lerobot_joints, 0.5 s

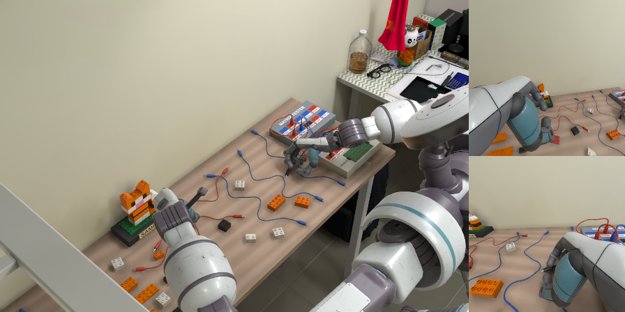R joints 75 64 -69 123 35 -40 91, 659 -137 26, 7 61 -79, 99 -11 0, 8, tips 24 38 133, 26 78 136, 9 54 92. L joints 86 91 -52 115 107 -46 31, 638 399 277, 1 -58 -82, -100 0 -1, 6, tips 24 -39 133, 26 -78 135, 8 -54 92. Torso joints 422. Camera -244 1157 1560, 50 -54 -68, -74 -67 -1
{"right_j1.pos": 75.0, "right_j2.pos": 63.6, "right_j3.pos": -68.7, "right_j4.pos": 122.9, "right_j5.pos": 35.1, "right_j6.pos": -39.9, "right_j7.pos": 91.4, "right_grip.pos": 7, "right_thumb_x.pos": 23.9, "right_thumb_y.pos": 38.0, "right_thumb_z.pos": 133.5, "right_index_x.pos": 26.1, "right_index_y.pos": 78.4, "right_index_z.pos": 135.7, "right_middle_x.pos": 8.9, "right_middle_y.pos": 54.3, "right_middle_z.pos": 92.5, "left_j1.pos": 85.8, "left_j2.pos": 91.1, "left_j3.pos": -52.3, "left_j4.pos": 114.7, "left_j5.pos": 106.6, "left_j6.pos": -46.3, "left_j7.pos": 30.8, "left_grip.pos": 5, "left_thumb_x.pos": 24.1, "left_thumb_y.pos": -39.4, "left_thumb_z.pos": 132.9, "left_index_x.pos": 26.2, "left_index_y.pos": -77.7, "left_index_z.pos": 135.3, "left_middle_x.pos": 8.1, "left_middle_y.pos": -54.0, "left_middle_z.pos": 92.4, "t1.pos": 422.0}

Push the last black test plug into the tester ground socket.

{"right_j1.pos": 89.3, "right_j2.pos": 64.2, "right_j3.pos": -82.0, "right_j4.pos": 112.6, "right_j5.pos": 79.7, "right_j6.pos": -27.1, "right_j7.pos": 41.7, "right_grip.pos": 7, "right_thumb_x.pos": 24.0, "right_thumb_y.pos": 38.1, "right_thumb_z.pos": 133.5, "right_index_x.pos": 25.8, "right_index_y.pos": 78.3, "right_index_z.pos": 135.7, "right_middle_x.pos": 8.9, "right_middle_y.pos": 54.2, "right_middle_z.pos": 92.1, "left_j1.pos": 85.8, "left_j2.pos": 91.0, "left_j3.pos": -52.3, "left_j4.pos": 114.7, "left_j5.pos": 106.6, "left_j6.pos": -46.3, "left_j7.pos": 30.8, "left_grip.pos": 5, "left_thumb_x.pos": 24.1, "left_thumb_y.pos": -39.5, "left_thumb_z.pos": 132.9, "left_index_x.pos": 26.1, "left_index_y.pos": -77.4, "left_index_z.pos": 135.2, "left_middle_x.pos": 8.1, "left_middle_y.pos": -54.1, "left_middle_z.pos": 92.6, "t1.pos": 422.2}
